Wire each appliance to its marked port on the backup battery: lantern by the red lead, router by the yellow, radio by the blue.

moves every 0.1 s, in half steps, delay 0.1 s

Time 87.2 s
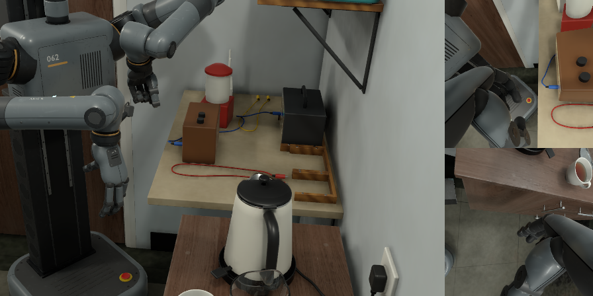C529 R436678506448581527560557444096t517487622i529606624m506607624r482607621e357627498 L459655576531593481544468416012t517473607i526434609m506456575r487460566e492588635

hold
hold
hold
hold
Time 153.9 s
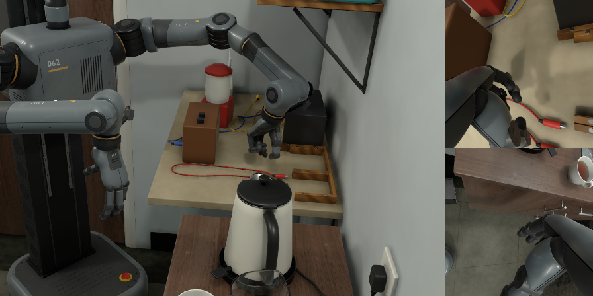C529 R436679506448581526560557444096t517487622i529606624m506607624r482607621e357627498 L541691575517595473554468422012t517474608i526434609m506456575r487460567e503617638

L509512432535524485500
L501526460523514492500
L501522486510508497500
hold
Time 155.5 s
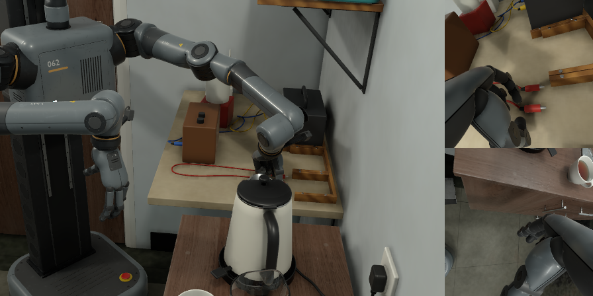C529 R436679506448581527560557444096t517487622i529606624m506607624r482607621e357627498 L545699561525597496535487407012t517474608i526434609m506456575r487460567e492629606

L504508502
L504508502
L504510500
L502510500
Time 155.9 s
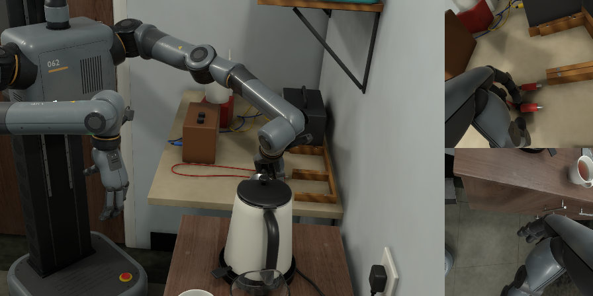C529 R436679506448581527560557444096t517487622i529606624m506607624r482607621e357627498 L546701562525597496535487407012t517474608i526434609m506456575r487460567e491632605

L502510500
L502512500
L500512500
L500510500
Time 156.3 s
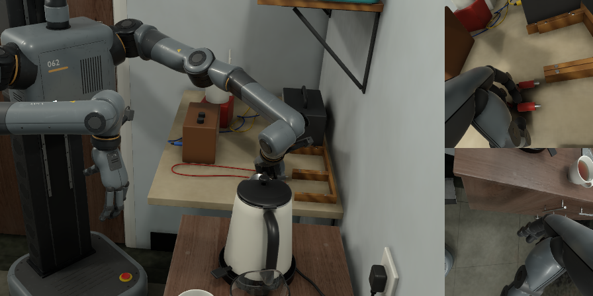C529 R436679506448581527560557444096t517487622i529606624m506607624r482607621e357627498 L547703561525597496535487407012t517474608i526434609m506456575r487460567e490634604

L500510500
L500512500
L500514500498500500500
L500500500500500500500i500499502
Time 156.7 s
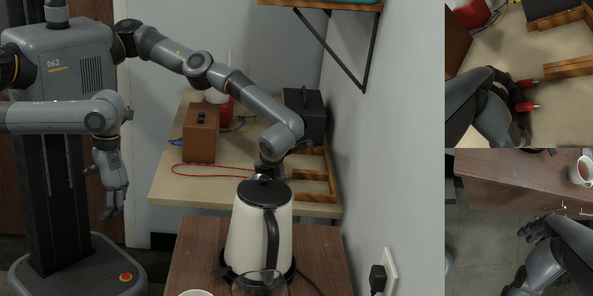C529 R435679506448581527561557444096t517487622i529606624m506607624r482607621e357627498 L547705562525597496535487407012t517474608i526435608m506456575r487460567e489635603

Li500498503
Li500498502
hold
Li500498501
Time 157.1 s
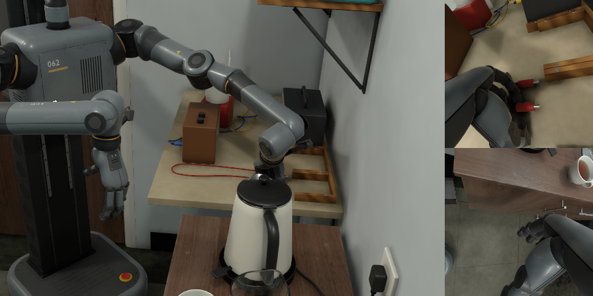C529 R435679506448581527560557444096t517487622i529606624m506607624r482607621e357628498 L547704562525597497535488407012t518474608i526435609m506456575r487460567e489635604

hold
L500504498
L500506498498500500500
L500510500
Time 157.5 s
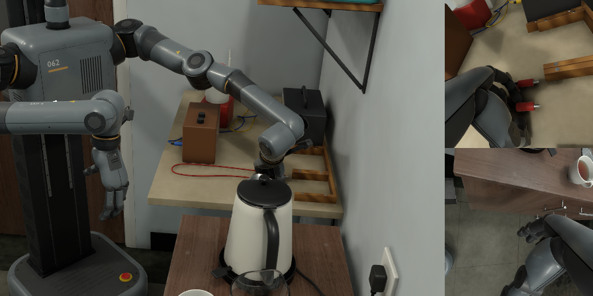C529 R435679506448581527560557444096t517487622i529606624m506607624r482607621e357627498 L547704561525597496535487407012t518474608i526434609m506456575r487460567e489635603

L500514500
L502502500500500500500
L500500498
Li500498502
